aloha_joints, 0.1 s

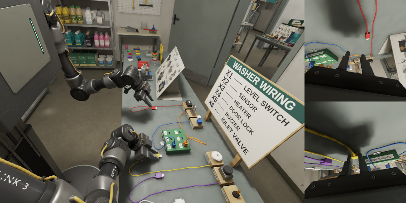R joints 44 18 -98 93 17 -78 84, 526 -67 20, 70 -5 -71, 7 100 0, 19. L joints 7 4 -8 115 -19 -88 -1, 531 215 114, 56 0 -83, 40 88 26, 33. Torso joints 864. Base. Camera 409 -427 638, 15 77 -62, 99 -13 8
[0.119, 0.078, -0.131, 2.011, -0.328, -1.532, -0.017, 0.30, 0.761, 0.310, -1.711, 1.632, 0.288, -1.369, 1.474, 0.17, 0.864, 0.000, 0.000, 0.000]

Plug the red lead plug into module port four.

[0.067, 0.000, 0.035, 2.003, -0.200, -1.508, 0.075, 0.30, 0.760, 0.310, -1.709, 1.630, 0.287, -1.369, 1.474, 0.00, 0.864, 0.000, 0.000, 0.000]
